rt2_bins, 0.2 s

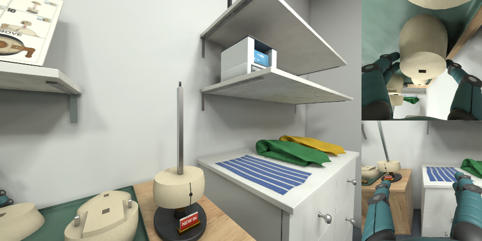R 268 -430 984, 96 26 -4, 26 -96 8, 126, tips 0 -75 146, 12 74 147, -12 74 147. L 590 379 847, 15 -46 -88, 95 30 1, 91, tips 0 56 145, 12 -51 147, -12 -51 147. Base. Head -12 2. Camera 197 -19 1114, 98 -21 -3, -21 -98 0

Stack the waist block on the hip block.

0 128 128 128 128 128 128 0 128 128 128 128 128 128 128 128 128 128 128 128 128 128 128 108 128 110 128 128 137 128 128 142 128 128 128 128 128 128
